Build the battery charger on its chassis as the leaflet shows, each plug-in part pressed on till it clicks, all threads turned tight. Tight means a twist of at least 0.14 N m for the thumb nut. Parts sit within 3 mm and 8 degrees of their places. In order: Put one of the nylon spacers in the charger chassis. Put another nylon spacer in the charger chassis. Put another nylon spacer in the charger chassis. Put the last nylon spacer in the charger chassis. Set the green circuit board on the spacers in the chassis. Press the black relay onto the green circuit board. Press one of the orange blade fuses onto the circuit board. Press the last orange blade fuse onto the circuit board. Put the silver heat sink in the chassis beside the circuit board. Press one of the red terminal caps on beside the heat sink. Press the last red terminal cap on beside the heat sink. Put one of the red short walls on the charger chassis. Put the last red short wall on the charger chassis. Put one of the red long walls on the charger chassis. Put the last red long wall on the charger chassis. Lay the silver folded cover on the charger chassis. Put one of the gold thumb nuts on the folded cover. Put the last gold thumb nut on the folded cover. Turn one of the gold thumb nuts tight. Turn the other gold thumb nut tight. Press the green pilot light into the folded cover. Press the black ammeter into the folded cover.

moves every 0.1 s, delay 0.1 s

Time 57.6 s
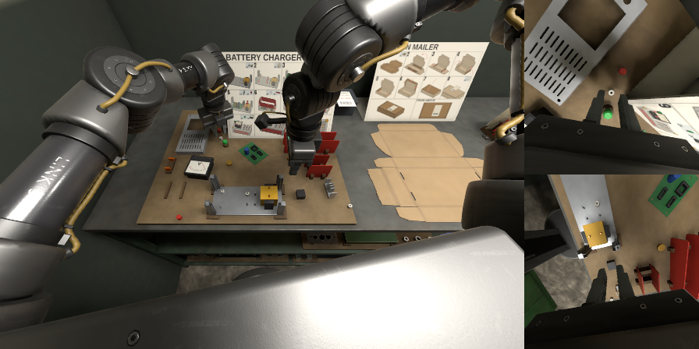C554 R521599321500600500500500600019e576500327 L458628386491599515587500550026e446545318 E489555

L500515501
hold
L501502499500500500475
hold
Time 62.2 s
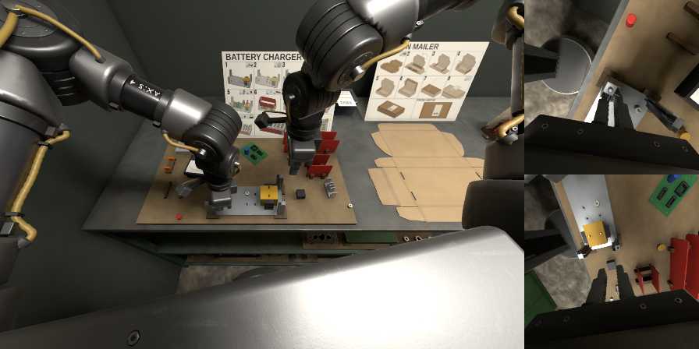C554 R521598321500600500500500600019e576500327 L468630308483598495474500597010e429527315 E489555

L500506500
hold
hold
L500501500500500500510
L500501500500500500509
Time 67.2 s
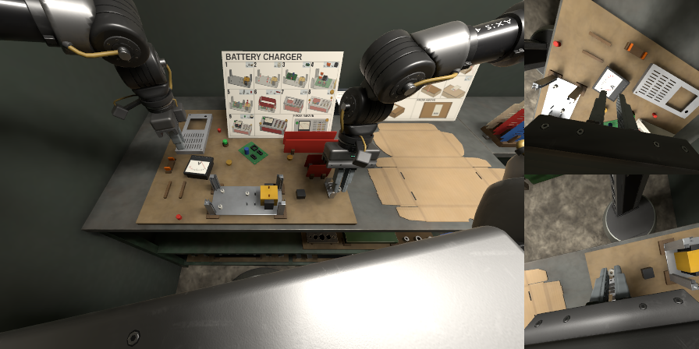C554 R546607310501594465400501500011e604518327 L440599344500600500474500597019e400510301 E489555

R439500500e443500523
R439500500e442500519
R438501500e441500514
R437501501
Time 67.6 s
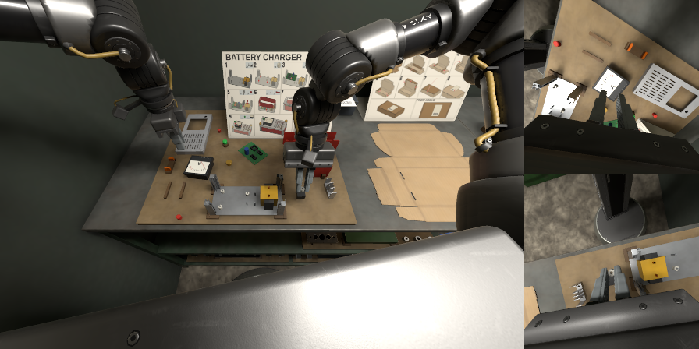C554 R518607310501594465400501500011e579518335 L440599344500600500474500597019e400510301 E489555

R437501501
R439502501
R442508500
R454523500
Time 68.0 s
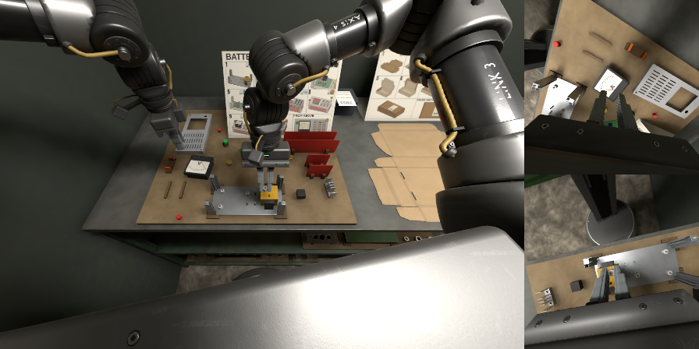C554 R497608311501594465400501500011e556520337 L440599344500600500474500597019e400510301 E489555

R469537500e464524503
R485535501e479522503 L500500500
R496525501
R501512501
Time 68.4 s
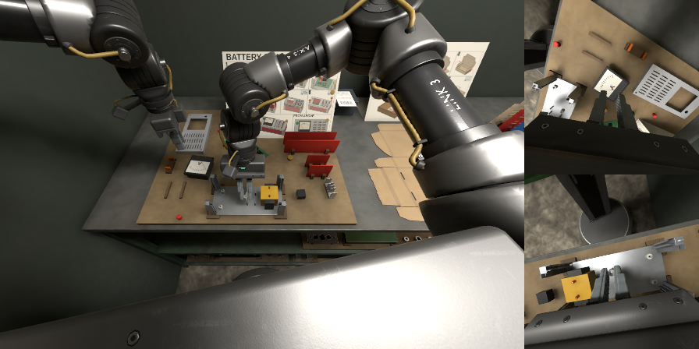C554 R489622310500594465400500500011e545529338 L440599344500600500474500597019e400510301 E489555

hold
hold
hold
hold
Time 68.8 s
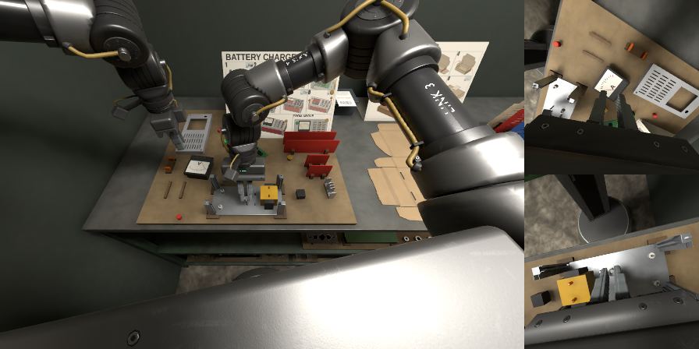C554 R489622311500594466400500500011e546529339 L440599344500600500474500597019e400510301 E489555

hold
hold
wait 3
R500505499
R500509498
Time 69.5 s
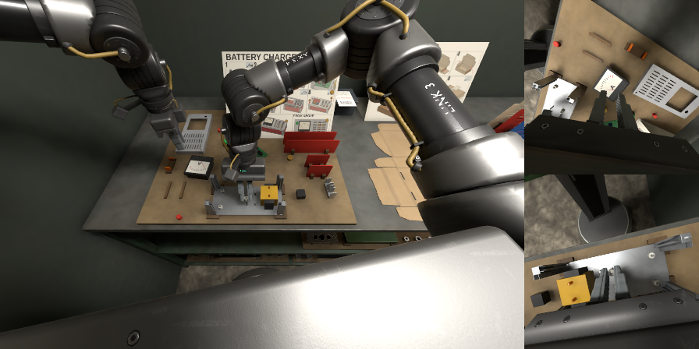C554 R489622311500594466400500500011e546530339 L440599344500600500474500597019e400510301 E489555

R500510498
R500508500
R500507500
R501508500
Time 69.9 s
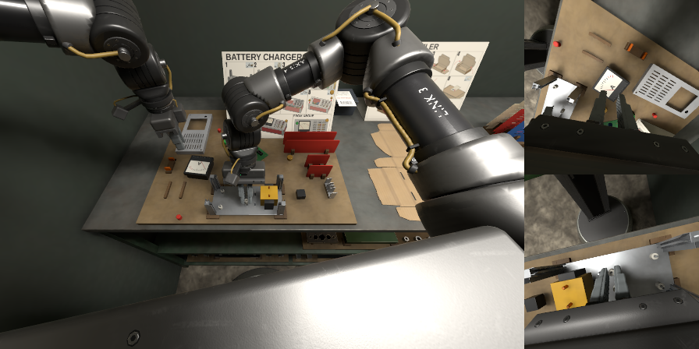C554 R489626310500594465400500500011e545532339 L440599344500600500474500597019e400510301 E489555

R500510500
R500509500
R500508500501500500500
R500506500
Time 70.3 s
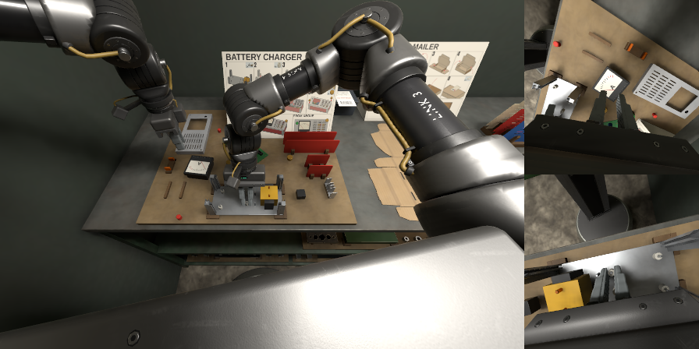C554 R489630310500594466400500500011e544535340 L440599344500600500474500597019e400510301 E489555

R500504500
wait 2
R500502500500500500510
R500502500500500500506
hold
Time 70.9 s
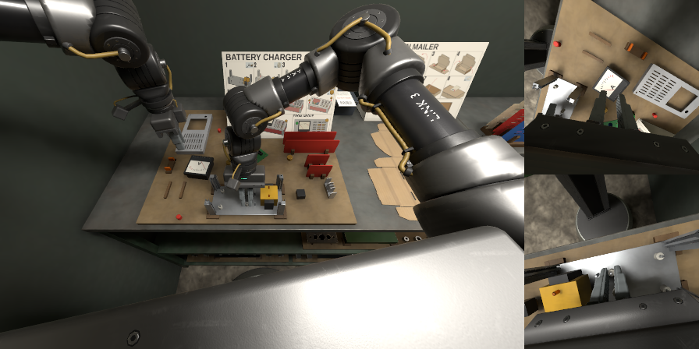C554 R489630311500594466400500500017e544536340 L440599344500600500474500597019e400510301 E489555

hold
R500490500
R500473501
R500464512502497500503
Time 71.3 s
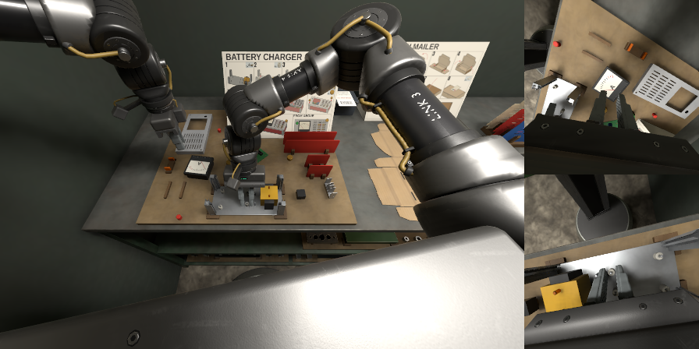C554 R489626310500594466400500500017e545533339 L440599344500600500474500597019e400510301 E489555

R499469530505493500500
R498481546508489500506
R497492555510486501500e486478490
R498499557510485502503
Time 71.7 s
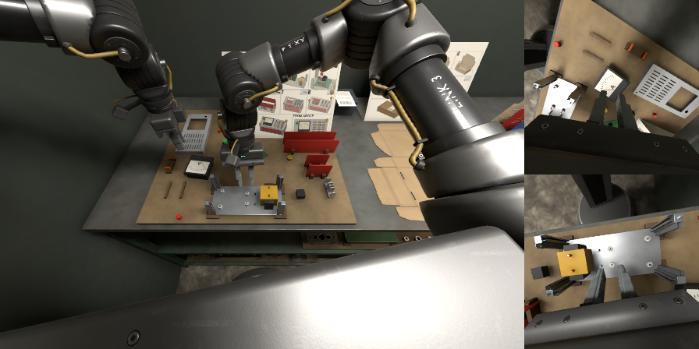C554 R488617326503597475401500486023e542522336 L440599344500600500474500597019e400510301 E489555

R498500558511486502500
R498500558511486503503
R497500558511486503500
R497502556510486503500
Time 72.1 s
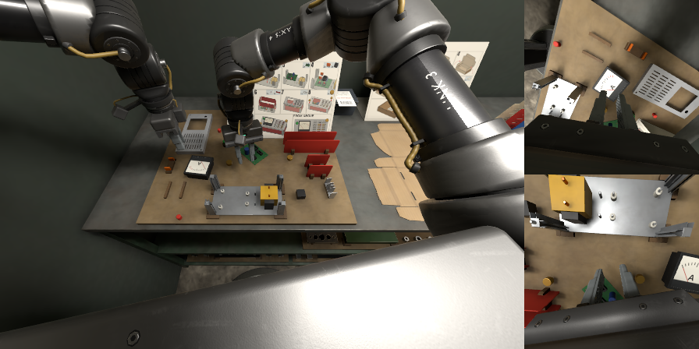C554 R487617350503599490406500467029e537520334 L440599344500600500474500597019e400510301 E489555

R496503553509487503500
R497507540507490503500
R498511521505494502500
R500510507502498501503e502511504
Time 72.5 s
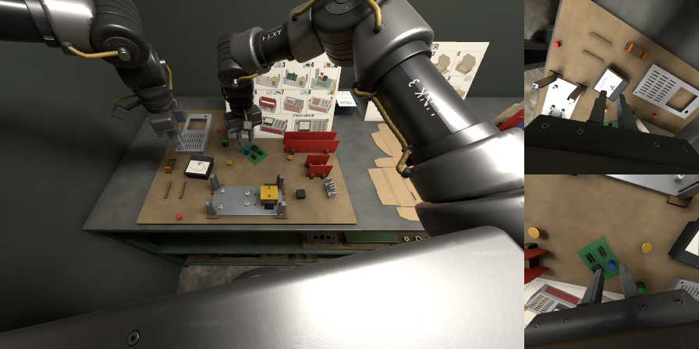C554 R486620366500600500412500453029e534523334 L440599344500600500474500597019e400510301 E489555

R500506502
R500502500
hold
hold
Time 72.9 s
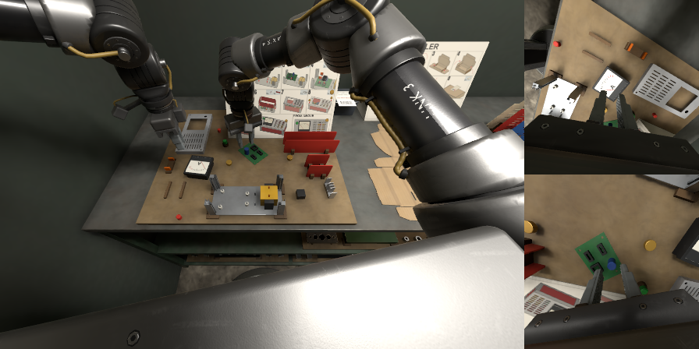C554 R486621366500600499411500454032e534525334 L440599344500600500474500597019e400510301 E489555

hold
hold
R500512501
R500522501500499500500
R500525500
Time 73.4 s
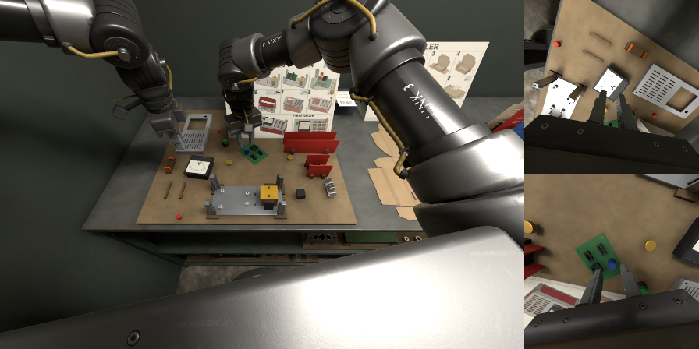C554 R486624367500600500411500454032e533528335 L440599344500600500474500597019e400510301 E489555

R500518500
R500510500
R500503500501500500468e503506502
Re503504502
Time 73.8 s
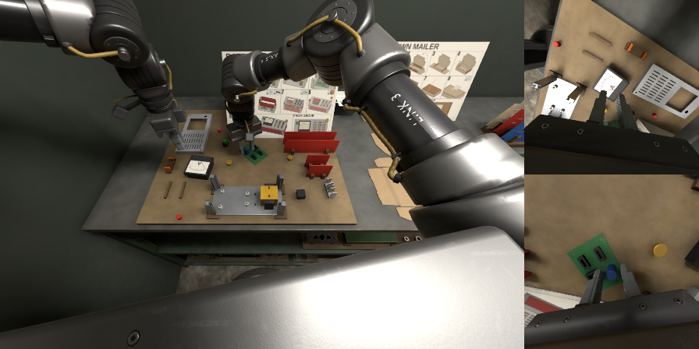C554 R486630367500600500412500453032e533532336 L440599344500600500474500597019e400510301 E489555

hold
hold
hold
hold
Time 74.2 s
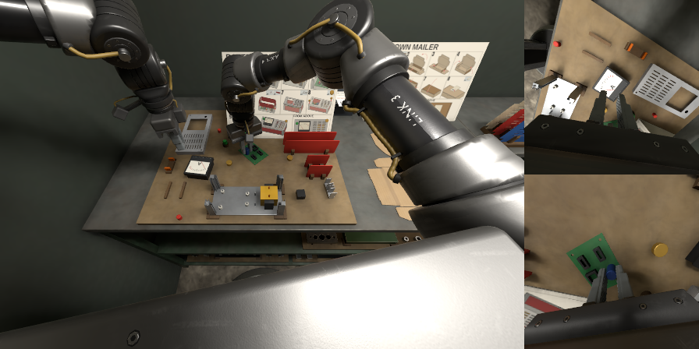C554 R486630367500600500412500453016e534533336 L440599344500600500474500597019e400510301 E489555

R500497499
R500482499
R500463500500501500500
R500450498500503500500
R500447494500507500500
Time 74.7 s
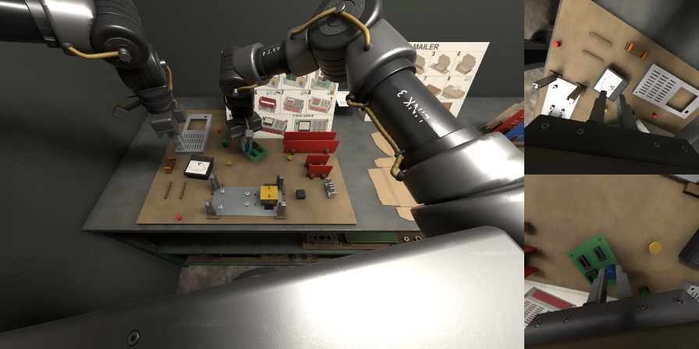C554 R486618366500600500411500454016e535525335 L440599344500600500474500597019e400510301 E489555

R499458486500518500500
R498473479499530500500e509484496
R498488475499537500500e509494500
R498495473499539500500
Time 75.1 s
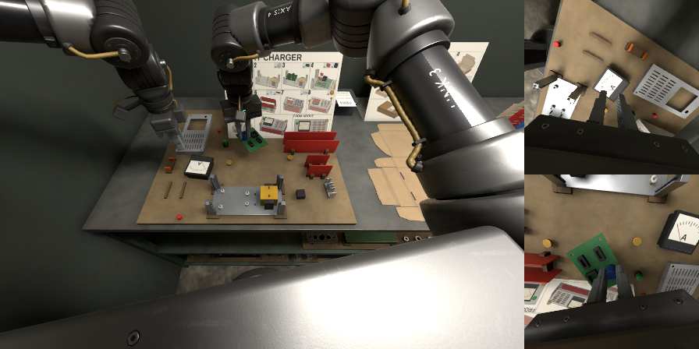C554 R485605359500600500401500489016e539517333 L440599344500600500474500597019e400510301 E489555

R498500473500539500500
R498501473500539500500e503498500
R498500473500539500500e502496499
R498499472499540500500e501495498
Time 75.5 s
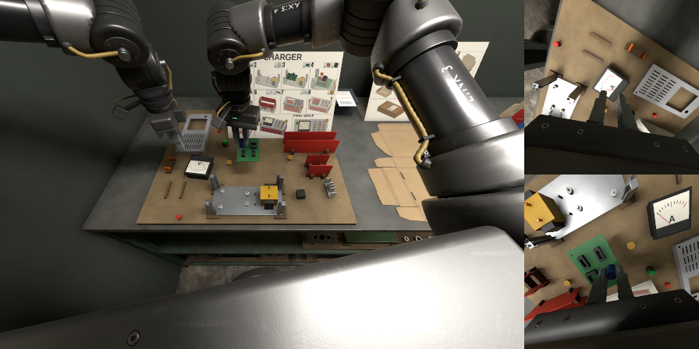C554 R484606348500600501409500542016e541517334 L440599344500600500474500597019e400510301 E489555

R498499472499539500500e501496499
R498500473499539500500e499498499
R498500473500539500500e499501500
R498500473500539500500e497497498
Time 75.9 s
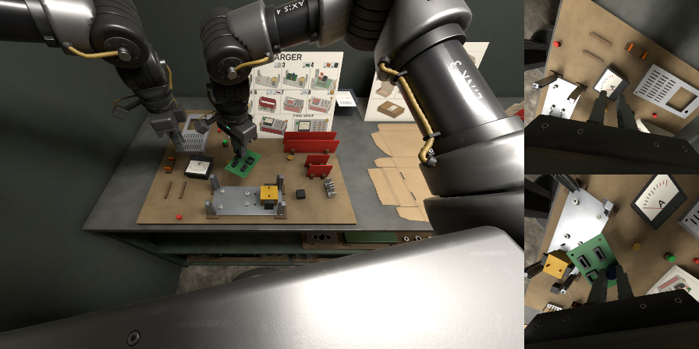C554 R483605337500600500445500583016e542516334 L440599344500600500474500597019e400510301 E489555

R498500473500539500500e496496497
R497500472499539500500e495500499
R497504472499540500500e495506501
R498509475499538500500e492502499
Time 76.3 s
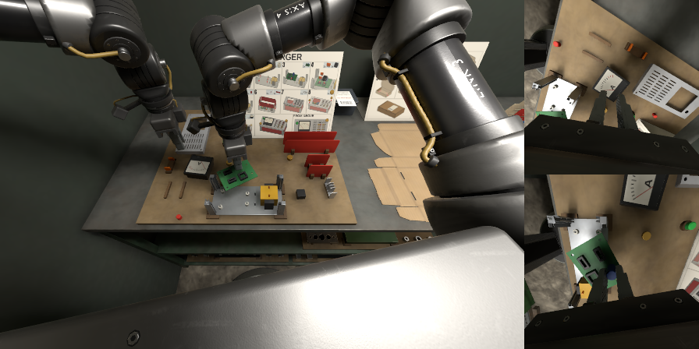C554 R482606326500600500496500600016e540516333 L440599344500600500474500597019e400510301 E489555

R499525480500529500500e489510501
R499536487500518500500e489521505
R499534494499509500500
R500522499
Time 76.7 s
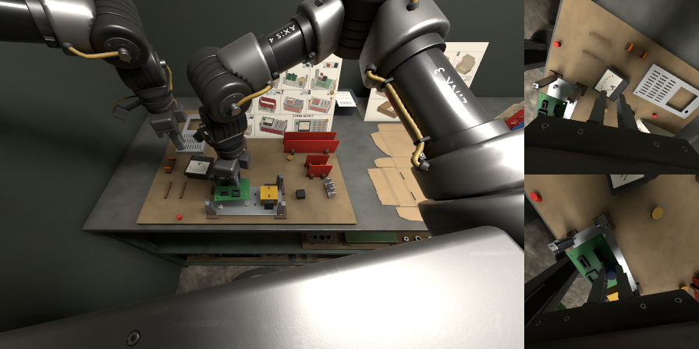C554 R482618320500600500526500597016e536523334 L440599344500600500474500597019e400510301 E489555

R500509500
R501503499
hold
hold
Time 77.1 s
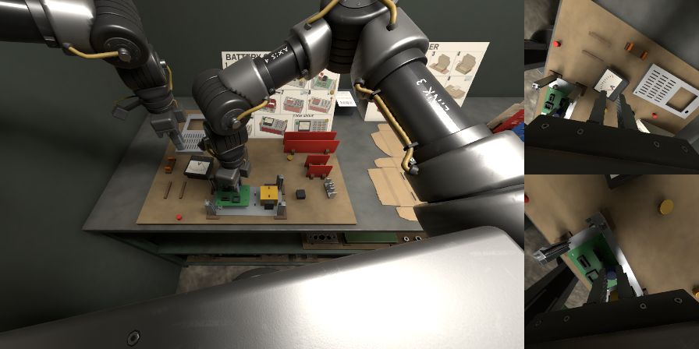C554 R482621320500600500526500596016e535525335 L440599344500600500474500597019e400510301 E489555

hold
hold
R500499500
hold
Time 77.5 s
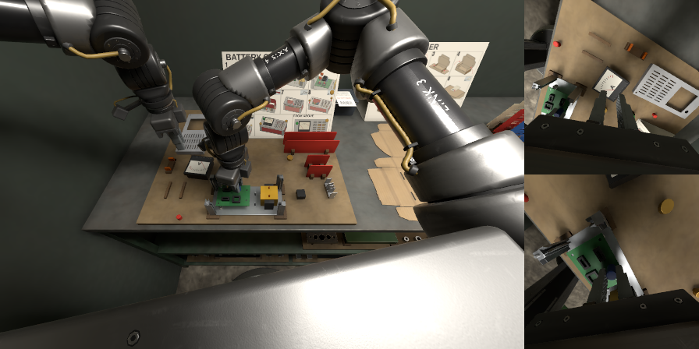C554 R482621320500600500526500596016e535525335 L440599344500600500474500597019e400510301 E489555

hold
hold
R500505500
R500509500501499501500
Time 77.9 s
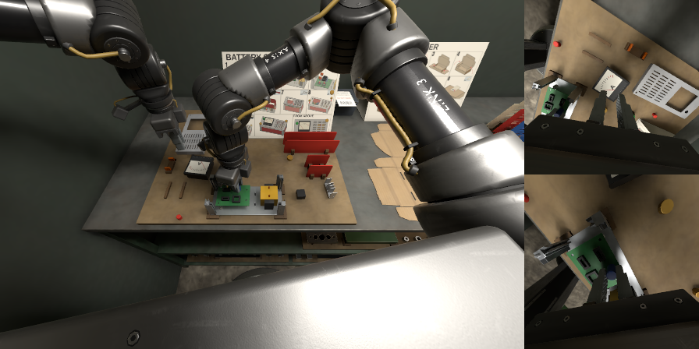C554 R482622320500600500526500596016e535525335 L440599344500600500474500597019e400510301 E489555

R500510500
R500508500
R500507500
R500507500
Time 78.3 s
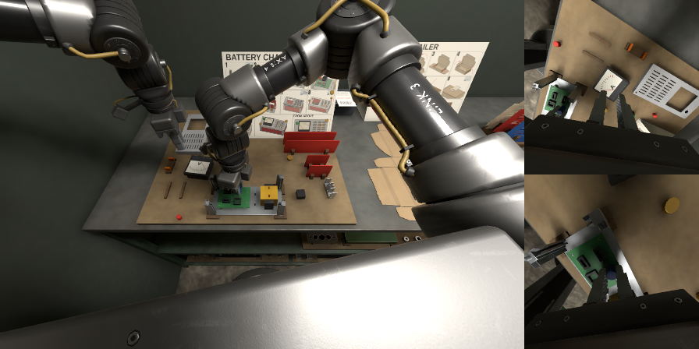C554 R482625320499600500526500597016e535528336 L440599344500600500474500597019e400510301 E489555

R500504500
hold
hold
R500502500500500500510
R500502500500500500508
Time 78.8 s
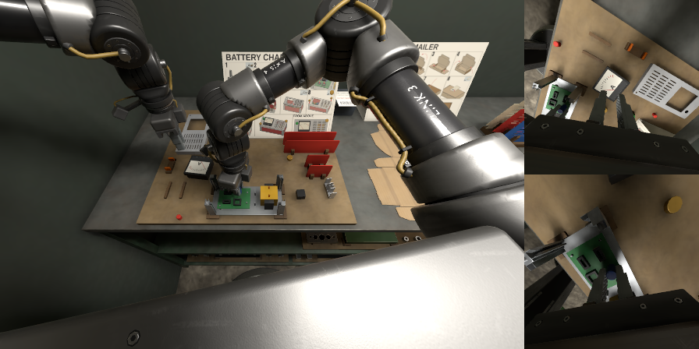C554 R482625320499600500525500597016e535529336 L440599344500600500474500597019e400510301 E489555

hold
hold
R500488500
R500469500
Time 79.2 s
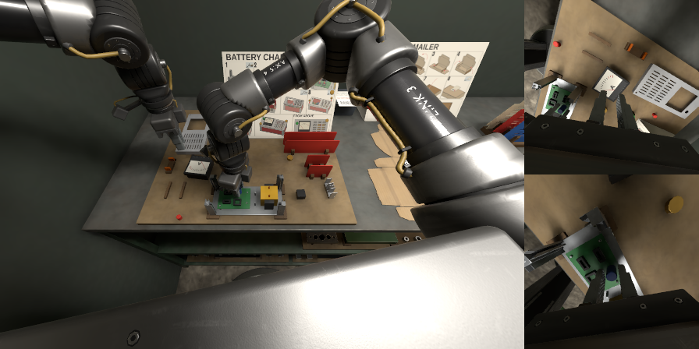C554 R482625320499600500525500597024e535528336 L440599344500600500474500597019e400510301 E489555

R509455500500499500500e515464493
R523454498500496500500
R539465498500493500506
R553481499500491499500
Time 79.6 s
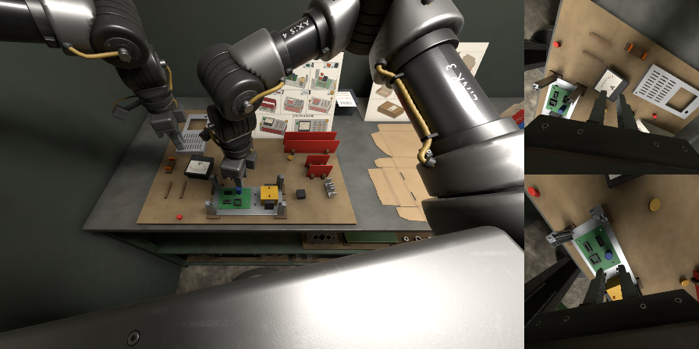C554 R493607320499600501519499598030e546515334 L440599344500600500474500597019e400510301 E489555

R561494499499490499510
R562500499499489499500e558497502
R561502498499489500504e560500499
R561504498500489499500e560502497
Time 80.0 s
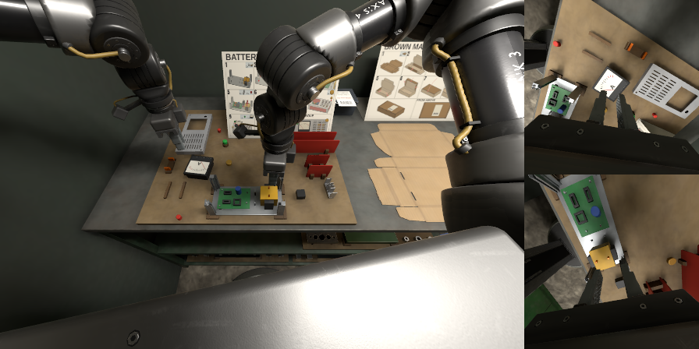C554 R517606319499600500504500600038e569513335 L440599344500600500474500597019e400510301 E489555

R554515498500491499500e550512499
R540532499500493499500e531526505
R522538499
R509530500
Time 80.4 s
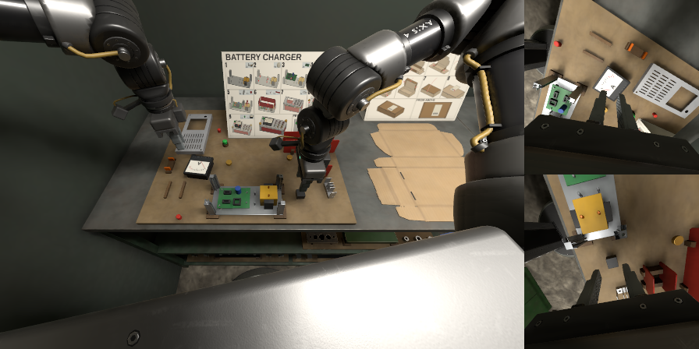C554 R531618319500600500496500600038e583521336 L440599344500600500474500597019e399510301 E489555

R501518500
hold
hold
hold
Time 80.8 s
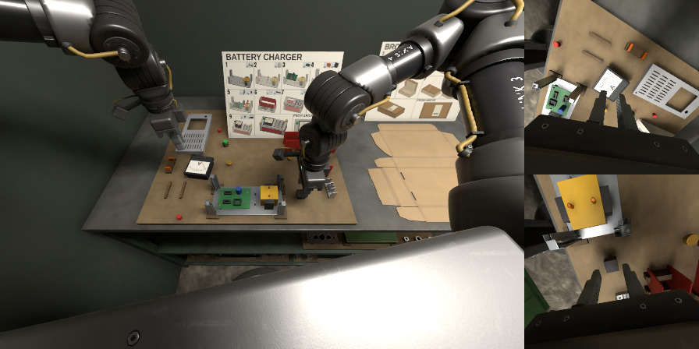C554 R531621319500600500496500600038e583526338 L440599344500600500474500597019e400510301 E489555

hold
R500512500
R501524500
R501526500
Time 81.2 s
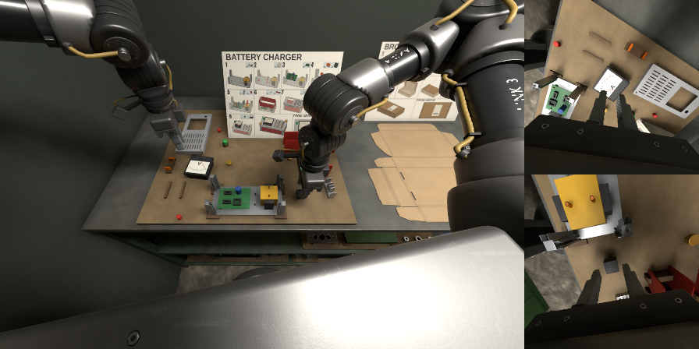C554 R532625319500600500496500600038e582530339 L440599344500600500474500597019e400510301 E489555

R501519500
R500510500
R500504499500500500462
hold
